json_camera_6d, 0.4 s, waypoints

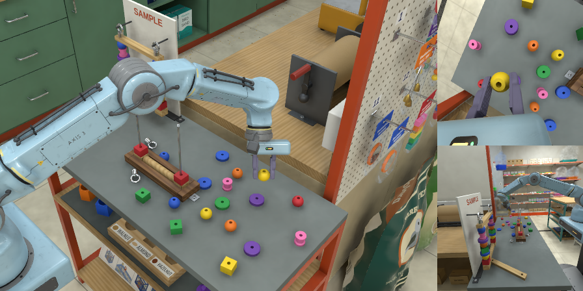R 99 72 1185, -1 98 18, -100 -1 0, 30. Camera 963, 2 -76 -65
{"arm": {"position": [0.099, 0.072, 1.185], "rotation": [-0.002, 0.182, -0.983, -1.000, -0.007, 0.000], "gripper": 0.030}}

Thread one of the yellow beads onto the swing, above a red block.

{"arm": {"position": [0.027, 0.001, 1.172], "rotation": [-0.272, 0.153, -0.950, -0.947, -0.219, 0.236], "gripper": 0.000}}
